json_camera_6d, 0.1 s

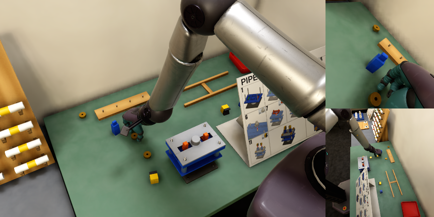R -99 89 991, 0 68 73, -67 -54 50, 20, tips 15 22 125, 15 72 125, 6 43 74, -10 40 66, -22 39 60. Camera 807, 0 -68 -73
{"arm": {"position": [-0.099, 0.089, 0.991], "rotation": [-0.739, 0.492, -0.460, -0.673, -0.541, 0.504], "gripper": 0.020, "thumb": [0.015, 0.022, 0.125], "index": [0.015, 0.072, 0.125], "middle": [0.006, 0.043, 0.074], "ring": [-0.010, 0.040, 0.066], "little": [-0.022, 0.039, 0.060]}}

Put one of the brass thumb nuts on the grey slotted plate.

{"arm": {"position": [-0.098, 0.093, 0.996], "rotation": [-0.738, 0.493, -0.461, -0.675, -0.541, 0.502], "gripper": 0.021, "thumb": [0.015, 0.022, 0.125], "index": [0.015, 0.072, 0.125], "middle": [0.006, 0.043, 0.074], "ring": [-0.010, 0.040, 0.066], "little": [-0.021, 0.039, 0.060]}}
